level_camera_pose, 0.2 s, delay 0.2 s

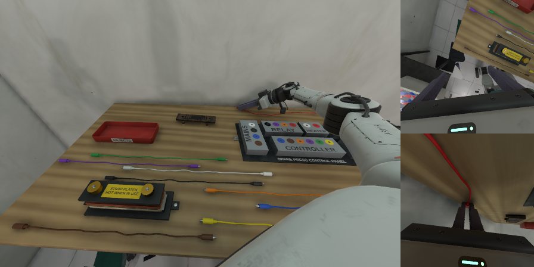R 234 423 704, -63 60 49, -61 0 -79, 12. L -449 153 60, 0 100 0, 88 0 48, 128. Base. Head -29 42. Camera 439, 0 66 75, 100 0 0
R558606426437560549439500421012 L388538265500600500588500548128 B500500500 E500500

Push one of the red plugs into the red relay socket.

R558597426437561548440502420000
